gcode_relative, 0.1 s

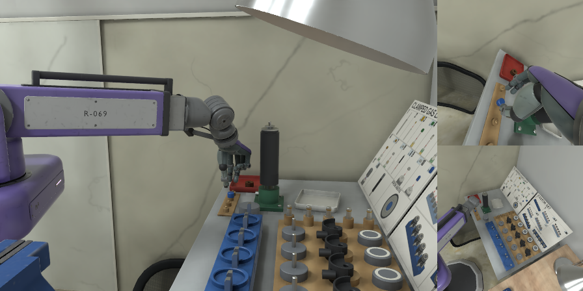R 552 308 57, 0 0 -100, 50 87 0, 33, tips 15 24 122, 24 71 123, 6 71 123, -9 32 78, -18 32 70. Camera 409 -803 392, 10 97 -21, 99 -10 -1

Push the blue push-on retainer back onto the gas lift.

G91 G1 X0.5 Y0.0 Z-2.9 A0.0 B0.0 C0.0 S32.5
